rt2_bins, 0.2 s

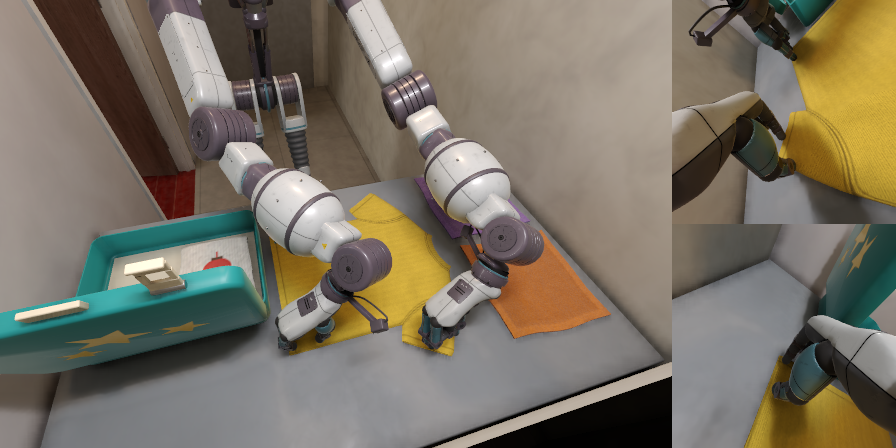R 845 -86 24, 0 0 -100, -4 -100 0, 23, tips 22 28 153, 23 89 155, 9 55 93. L 927 199 30, 27 5 -96, -17 99 0, 24, tips 21 -28 153, 22 -88 155, 8 -54 93. Base. Camera 1086 -107 690, -61 21 -76, 31 95 2

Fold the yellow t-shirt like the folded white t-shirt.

0 128 128 126 128 128 128 206 128 128 128 128 128 128 128 128 128 129 128 126 128 128 128 204 128 128 128 128 128 128 128 128 128 128 128 128
